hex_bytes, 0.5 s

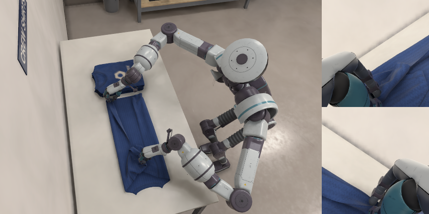R -257 1473 1079, -24 97 -7, -93 -24 -27, 4, tips 22 47 153, 30 71 155, 6 71 154. L -5 1466 638, -26 96 -7, 93 27 27, 0, tips 21 -50 152, 30 -70 155, 6 -68 154. Base. Camera 1509, 5 82 57, 100 -6 0

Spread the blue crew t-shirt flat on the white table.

80B7967F9A1480B803DD28007EC7FD7FF8087FD8018127FF7EB87F80D4A97F4801E217FF81E7FE8067D17FE8017D87FA800800800
